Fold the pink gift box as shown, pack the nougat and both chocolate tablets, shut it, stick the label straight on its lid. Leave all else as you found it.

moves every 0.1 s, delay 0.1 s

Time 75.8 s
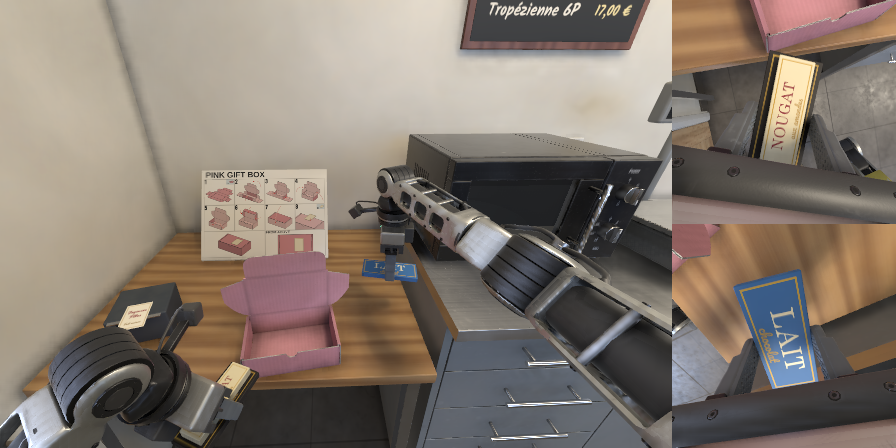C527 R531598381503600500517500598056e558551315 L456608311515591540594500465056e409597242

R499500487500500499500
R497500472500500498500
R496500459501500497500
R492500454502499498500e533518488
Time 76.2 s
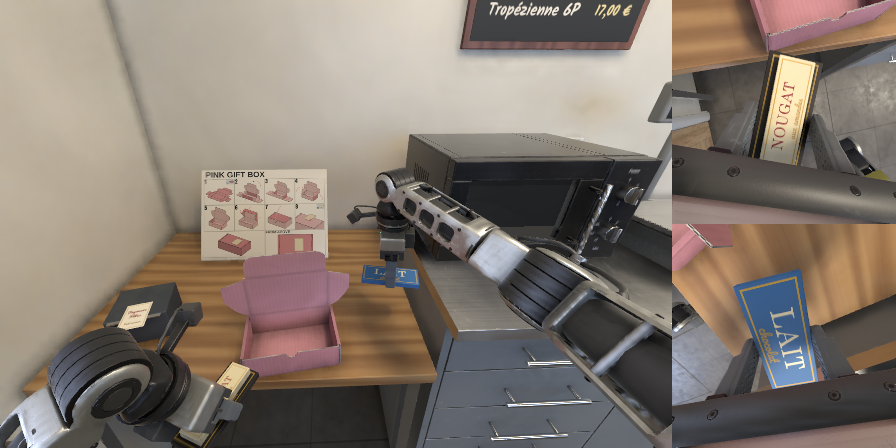C527 R530598373505600500517499598056e564555314 L456608311515591540594500465056e409597242

R478505460505495501500e524512490
R462510471510490504500e510512493
R451512480513487506500
R448512486514486508500
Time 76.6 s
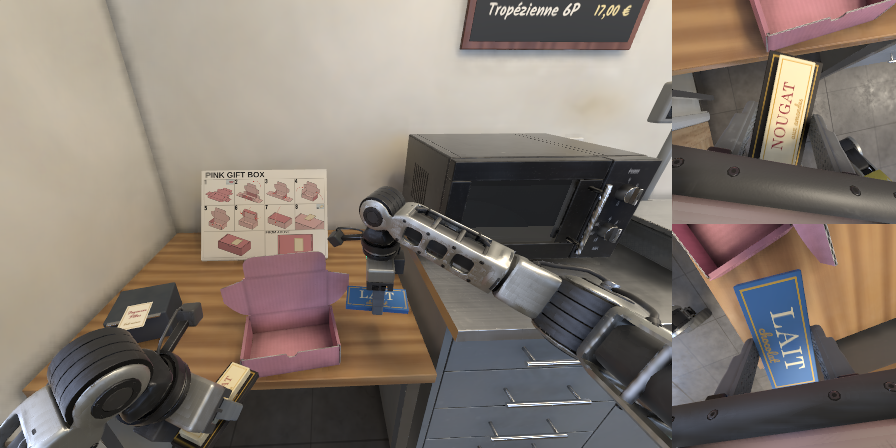C527 R518601358502599513507487599056e574562309 L456608311515591540594500465056e409597242

R447512487514485508500
R447510487513486507500
R447506489509491504500
R448504492505495501500
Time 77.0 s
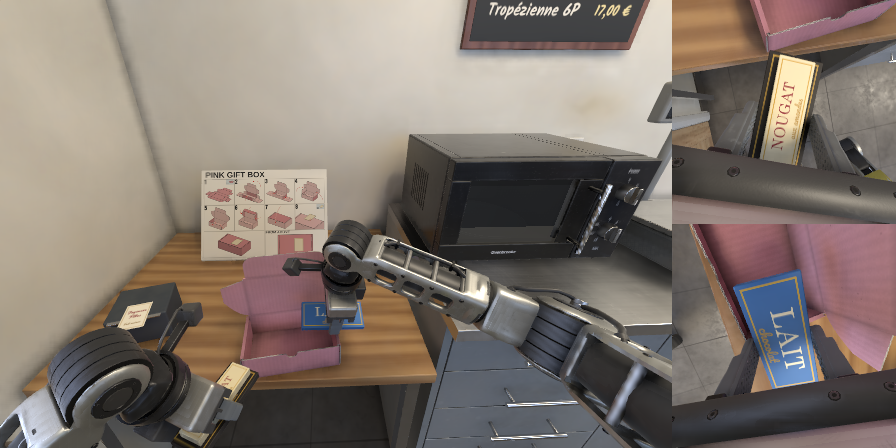C527 R495606352487594531490467594056e569569308 L456608311515591540594500465056e409597242

R454511497503498497500
R463521502502499495500
R479535509501500493500
R493544513501500492500
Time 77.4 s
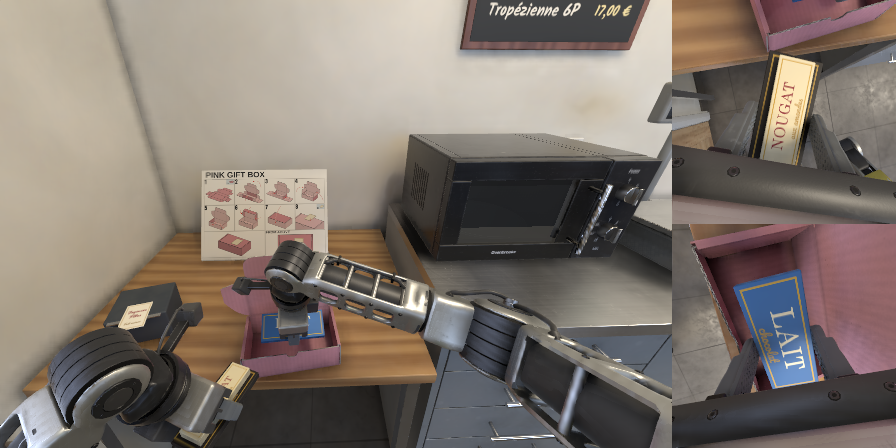C527 R476613352491593535485464592056e551570309 L456608311515591540594500465056e409597242

R500535511501500495500
R502520507
R502510504
R500506503500500500507
